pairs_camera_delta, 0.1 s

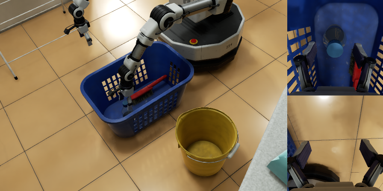R -349 -334 1836, 11 62 77, -56 -60 56, 96. L -98 42 1632, -7 71 70, -55 -61 57, 74. Camera 1467, -11 -63 -77

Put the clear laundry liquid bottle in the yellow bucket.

R: position x=+0 y=+0 z=+0 | L: position x=+1 y=+0 z=+0 rotation rx=+0.0 ry=+0.0 rz=+0.0 grip=-40
